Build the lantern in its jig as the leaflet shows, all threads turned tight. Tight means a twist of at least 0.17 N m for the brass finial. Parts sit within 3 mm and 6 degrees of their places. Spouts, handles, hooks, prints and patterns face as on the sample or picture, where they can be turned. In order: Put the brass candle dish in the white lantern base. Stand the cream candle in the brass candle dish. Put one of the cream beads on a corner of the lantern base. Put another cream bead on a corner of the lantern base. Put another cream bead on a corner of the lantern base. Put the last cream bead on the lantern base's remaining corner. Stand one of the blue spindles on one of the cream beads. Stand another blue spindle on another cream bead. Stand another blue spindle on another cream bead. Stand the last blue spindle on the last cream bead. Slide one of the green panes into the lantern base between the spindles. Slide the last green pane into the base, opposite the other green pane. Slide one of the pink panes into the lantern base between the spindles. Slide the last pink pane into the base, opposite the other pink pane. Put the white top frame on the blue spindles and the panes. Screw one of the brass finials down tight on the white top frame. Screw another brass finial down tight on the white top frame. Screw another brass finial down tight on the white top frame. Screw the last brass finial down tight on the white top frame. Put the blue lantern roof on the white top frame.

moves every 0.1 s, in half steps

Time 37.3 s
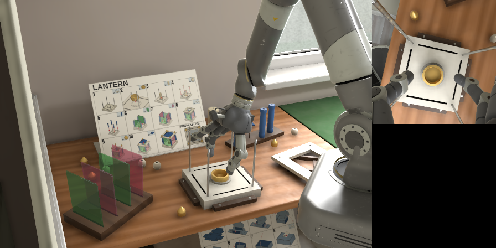C526 R524670545469594486449496586081t500447676i530622659m500551678r470622660e565524502

R500454500r500503497
R500474500i500504496
R500488500
hold
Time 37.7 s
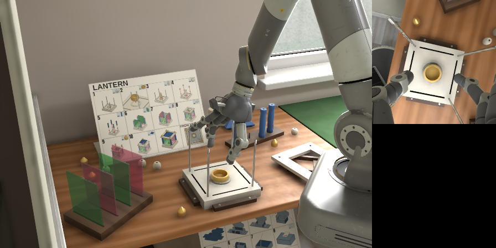C526 R524663545469594486449496586081t500447676i530621660m500551678r470621661e568521497

Rr500503497
hold
Rr500503497
Rt500493503i500499501m500507502r500499501
Rt500479504i500491507m500520503r500493505
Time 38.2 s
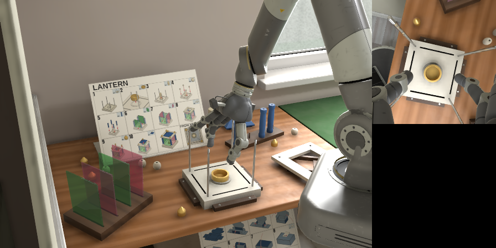C526 R524663545469594486449496586088t500444677i530620661m500555679r470618663e568521498

Rt500470502i500480513m500527502r500483511
Rt500468498i500473515m500526499r500475514
Rt500477497i500478512m500522497r500479511
Rt500488497i500487506
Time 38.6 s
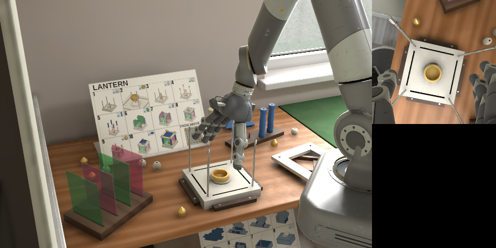C526 R524663545469594485449496586152t500411677i530594677m500586679r470594677e568521498

Rt500494498r500494502
hold
R500498502t500503499i500494500m500495500r500494500
R499488504t500512500i500488500m500488500r500488500
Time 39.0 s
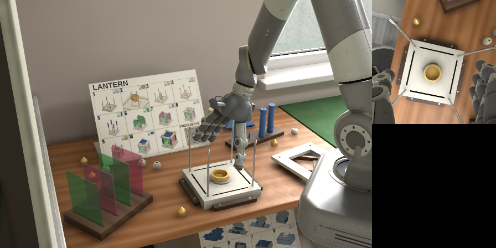C526 R524663545469594485449496586152t500408676i530589678m500589678r470589678e568521498

R500474510500502500500t500512500i500488500r500488500
R499454529500508500500t500511500i500489500m500490500r500489500
R498442551500512500500t500508500i500489500m500489500r500489500
R500440571500516498500t500507500i500489500m500489500r500488500
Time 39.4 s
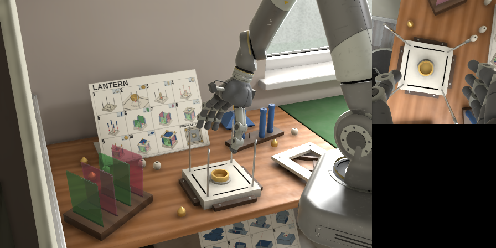C526 R524652553468594488455496589126t500423676i530572678m500572679r470572678e570519495

R498442584500518500500t500506500i500489500m500490500r500489500
R499448590500520500500t500506500i500489500m500489500r500489500
R500452592500522500500t500507500i500489500m500489500r500488500
R498458594500522500500t500508500i500489500m500489500r500488500
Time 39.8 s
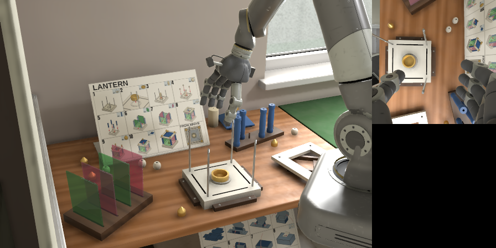C526 R524641573467594492470497595106t500430677i530559678m500559678r470558678e569521498

R498462596500522500500t500509500i500489500m500489500r500488500
R499468600500522500500t500510500i500488500m500489500r500488500
R500472602502524502500t500510500i500495500m500490500r500495500
R500478602502524502500t500510500i500495500m500495500r500495500
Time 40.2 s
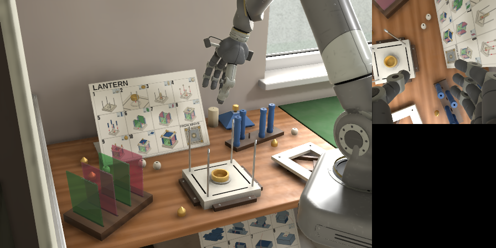C526 R523634595466594498486497599084t500440677i530548678m500547678r470547678e565527508

R500482602502524502500t500510500i500496500m500496500
R498490602502524502500t500510500
R498500602502524500500t500499500i500499500m500499500r500499500
R498510602502524500500t500504499i500496499m500496499r500496499
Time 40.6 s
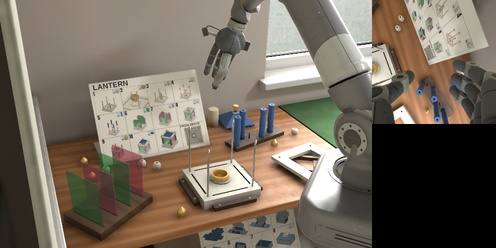C526 R523632618467594504505497600074t500448677i530545678m500545679r470545678e561537520

R500520602502524502500t500504500i500499500m500499500r500499500
R499534598502522502500t500504499
R500550592502522502500t500500499m500501500
R497566580502520502500t500506499i500497500m500497500r500497500
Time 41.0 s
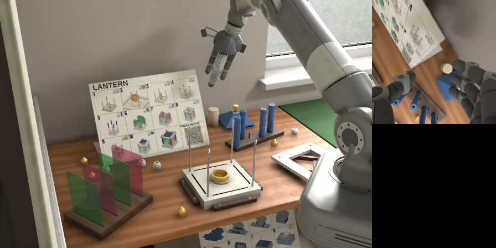C526 R523639637468594509519498598070t500451676i530544678m500544678r470544678e559554535

R499578567502516502500t500502500i500501500m500501500r500501500
R500590551502512502500i500501500m500501500r500501500
R499596539502508502500
R499594525502506502500e494560522
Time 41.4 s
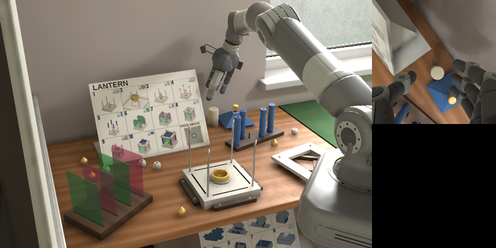C526 R523660650469594511529498596068t500453676i530544678m500544678r470544678e559572546

R500582512
R501558504
R500534502
R500516500
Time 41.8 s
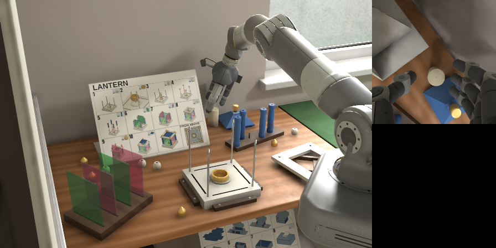C526 R523672651468594512529498596068t500453676i530544678m500544678r470544678e559580548

R500504500
hold
hold
R502508500502502500500t500505500i500495500m500495500r500495500
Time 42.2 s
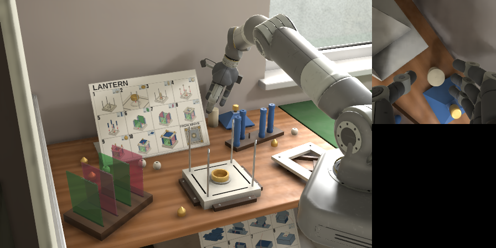C526 R523672651468594513530497595068t500453676i530544678m500544678r470544678e558580548

R502520502t500512500i500488500m500488500r500488500
R503534504t500512500i500488500m500488500r500488500
R505542505500502500500t500512500i500488500m500488500r500488500
R504536501t500501500i500499500m500499500r500499500
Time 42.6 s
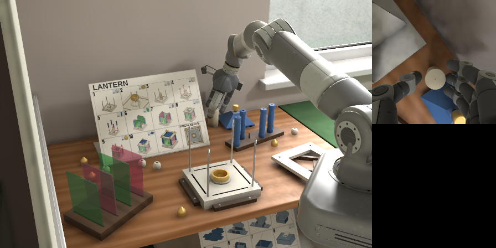C526 R524680652469594514531497595043t500465676i530531678m500532678r470531678e558583549

R500522500t500506499i500496499m500496499r500497499
R500512498t500513496i500493498m500493498r500493498
Rt500520494i500488497m500488497r500489497
Rt500499501i500501501m500501501r500501501
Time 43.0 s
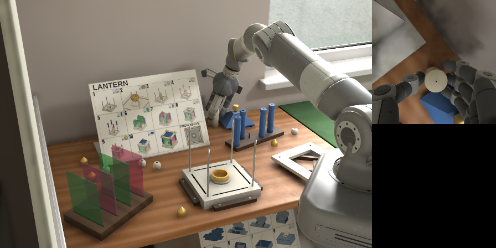C526 R524682651469594514531497595035t500472674i530524676m500531678r470524676e559585549

Rt500502500i500501501m500495499r500501501
Rt500508498i500499500m500489497r500499500
Rt500515495i500493498m500488497r500493498
Rr500494498
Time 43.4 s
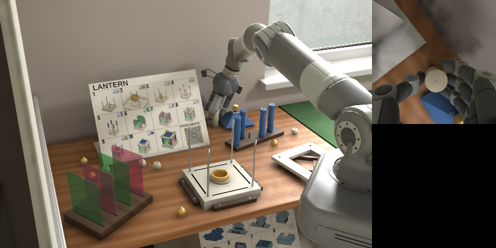C526 R524682651469594514531496595035t500472675i530524677m500531678r470524677e558585549

Rt500515496i500494499m500486497r500494499
Rt500511497i500497500r500497500
Rt500509498i500499500m500486497r500499500
R500498500t500504500i500502501m500488498r500502501
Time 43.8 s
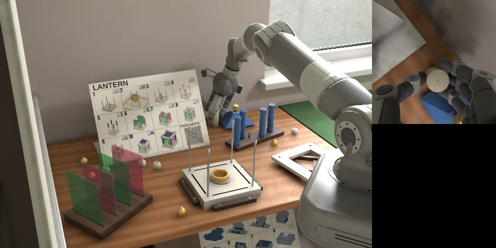C526 R524682651469594514531496595035t500475674i530519676m500533679r470519676e558585549

R500488500t500502500i500504501m500489498r500504501
R500478500t500501500i500504501m500491498r500504501
R500470500t500501500i500504501m500492498r500504501
R500472500t500501500i500503501m500493498r500503501
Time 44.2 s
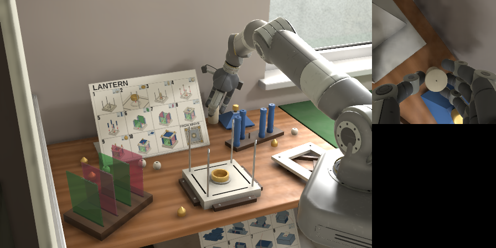C526 R524677652469594514531496595036t500471676i530523677m500531679r470524677e559583549

R500482500t500501500r500503501
Rm500494499
Ri500501500m500494499
Rm500493499
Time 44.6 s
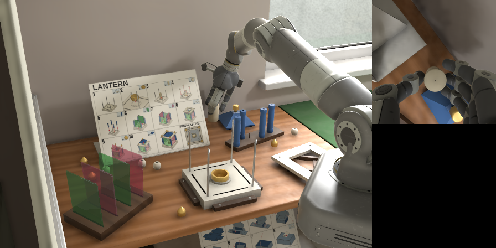C526 R524676651469594514531496595037t500470676i530525678m500530678r470526678e559581548

R500496500
R500486500t500503499
R500470498
R500442492500498500500
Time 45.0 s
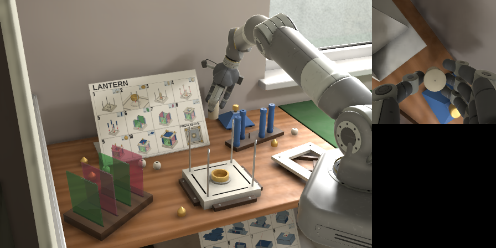C526 R524673651469594514531496595037t500470676i530525678m500530679r470526678e559580548

R499418484500496500500t500504499
R500406467500492500500r500499500
R500406449500488500500t500505499
R499414433498484500500
